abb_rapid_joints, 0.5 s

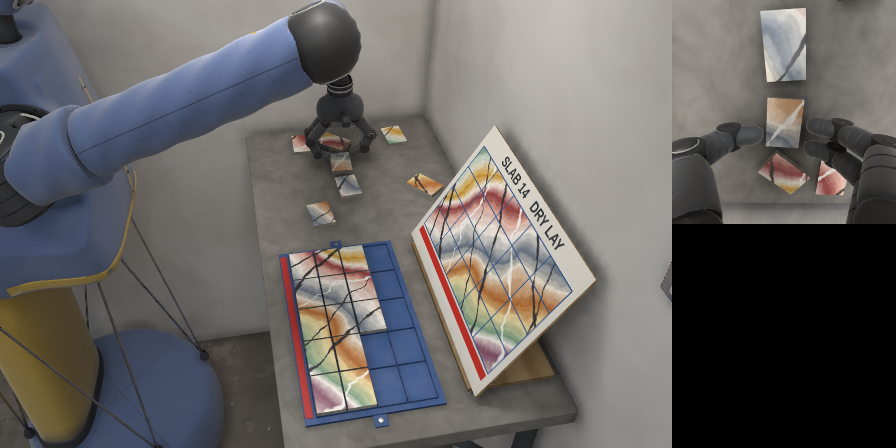R joints 113 3 -110 101 -67 19 6, 665 173 871, 0 0 -100, -100 -2 0, 48, tips 0 -36 159, 15 35 160, -15 35 160. Torso joints 557. Base. Camera 539 -1137 1810, 6 74 -66, 100 -10 -1
MoveAbsJ [113.1,3.2,-110.2,101.2,-67.2,18.7,6.3], vmax, fine, tool0;
g_MoveTo 48.3;
Set_thumb [0.0,-35.8,158.5];
Set_index [15.2,35.0,160.1];
Set_middle [-15.2,35.0,160.1];
Set_torso [556.9];
Set_base [0.0,0.0,0.0];

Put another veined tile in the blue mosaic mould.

MoveAbsJ [112.3,3.2,-110.4,101.0,-67.0,18.1,6.9], vmax, fine, tool0;
g_MoveTo 48.5;
Set_thumb [0.0,-35.8,158.4];
Set_index [15.2,34.7,160.0];
Set_middle [-15.2,34.7,160.0];
